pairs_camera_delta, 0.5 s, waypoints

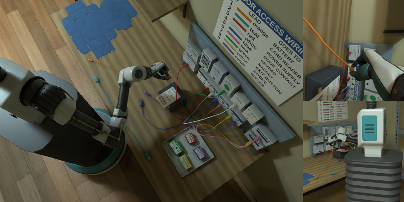R 80 -127 1205, 71 45 54, 31 -89 34, 0, tips 10 38 124, 16 59 126, 7 45 62, -10 43 56, -22 42 51. Base. Camera 1216, -5 -36 -93

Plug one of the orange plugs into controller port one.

position x=+99 y=-6 z=+12 rotation rx=-3.7 ry=-10.1 rz=-25.2 thumb thumb_x=+9 thumb_y=+30 thumb_z=-14 index index_x=+7 index_y=-31 index_z=-15 middle middle_x=+0 middle_y=+0 middle_z=+1 ring ring_x=+0 ring_y=+0 ring_z=+0 little little_x=+0 little_y=+0 little_z=+0 | base forward=+0 left=+0 turn_left=+0.0
